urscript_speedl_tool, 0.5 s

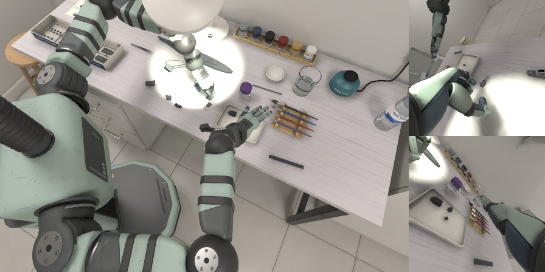R 141 671 339, 25 96 17, 64 -29 71, 24, tips 46 87 63, 22 118 85, 3 129 85, -15 122 82. L -5 721 511, 1 100 0, -68 1 74, 21, tips 14 -17 91, 13 -65 92, 5 -37 62, -8 -34 56. Camera 1502, 0 91 42, 100 0 0

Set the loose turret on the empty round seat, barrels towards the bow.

speedl(in_tool([0.000, 0.000, 0.000, 0.00, 0.00, 0.00]), a=5) # right
rq_move(179) # right
set_thumb([0.000, 0.000, 0.000]) # right
set_index([0.000, 0.000, 0.000]) # right
set_middle([0.000, 0.000, 0.000]) # right
set_ring([0.000, 0.000, 0.000]) # right
speedl(in_tool([-0.011, -0.043, -0.002, 0.03, 0.01, 0.00]), a=5) # left
rq_move(199) # left
set_thumb([-0.001, 0.002, 0.000]) # left
set_index([0.001, 0.003, 0.000]) # left
set_middle([0.000, 0.000, 0.000]) # left
set_ring([0.000, 0.000, 0.000]) # left
